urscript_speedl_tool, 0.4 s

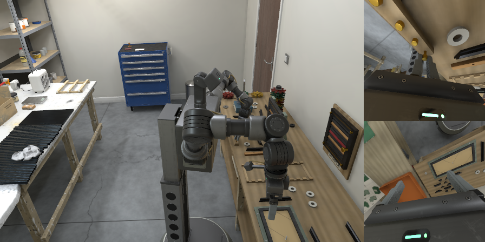R 267 722 681, 0 100 0, 22 0 98, 110. L 356 1166 1746, -29 92 -28, 70 0 -72, 12. Base. Camera 2001, -2 49 87, 100 5 0

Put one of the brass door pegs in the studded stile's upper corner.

speedl(in_tool([0.000, 0.000, 0.000, 0.00, 0.00, 0.00]), a=5) # right
rq_move(0) # right
speedl(in_tool([-0.017, 0.002, -0.034, 0.00, 0.00, 0.00]), a=5) # left
rq_move(255) # left
set_base([0.000, 0.000, 0.000])
